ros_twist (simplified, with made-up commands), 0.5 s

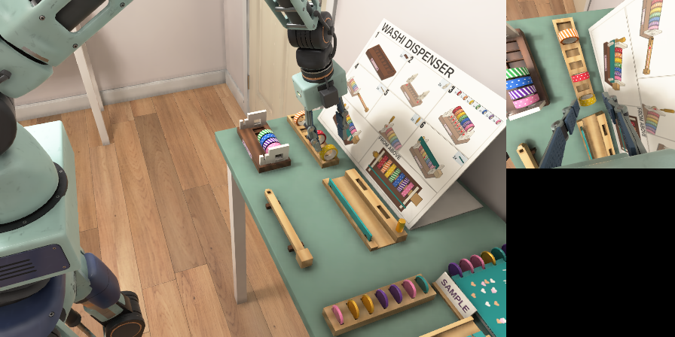R 638 157 78, 27 1 -96, 96 0 27, 54. Base. Camera 212 -503 672, 25 70 -67, 94 -34 0

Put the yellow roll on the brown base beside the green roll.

twist: {linear: {x: -0.001, y: -0.002, z: -0.060}, angular: {x: 0.00, y: 0.00, z: 0.00}}
gripper: {position: 0.054}
cmd_vel: {linear: {x: 0.000, y: 0.000}, angular: {z: 0.000}}
